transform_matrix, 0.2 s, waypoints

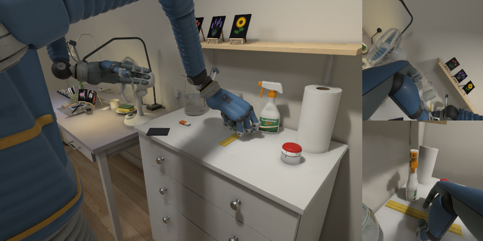R 817 -256 16, 36 1 -93, 2 -100 0, 23, tips 29 40 176, 31 109 178, 11 70 119, -19 65 106. L 577 148 262, 45 -88 -15, -86 -47 18, 154, tips 26 17 196, 37 -167 199, 7 -168 200, -22 -169 194. Camera 12 -733 463, 63 67 -40, 72 -70 -5
right matrix: 0.931 0.017 0.364 0.817 0.015 -1.000 0.008 -0.256 0.364 -0.002 -0.932 0.016; gripper: 0.023; thumb: 0.029 0.040 0.176; index: 0.031 0.109 0.178; middle: 0.011 0.070 0.119; ring: -0.019 0.065 0.106
left matrix: 0.228 -0.862 0.453 0.577 -0.044 -0.474 -0.879 0.148 0.973 0.180 -0.146 0.262; gripper: 0.154; thumb: 0.026 0.017 0.196; index: 0.037 -0.167 0.199; middle: 0.007 -0.168 0.200; ring: -0.022 -0.169 0.194

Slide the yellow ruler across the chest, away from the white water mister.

right matrix: 0.933 0.009 0.361 0.817 0.005 -1.000 0.012 -0.258 0.361 -0.009 -0.933 0.009; middle: 0.011 0.069 0.119; ring: -0.019 0.064 0.107
left matrix: 0.228 -0.862 0.453 0.577 -0.044 -0.474 -0.880 0.148 0.973 0.181 -0.146 0.263
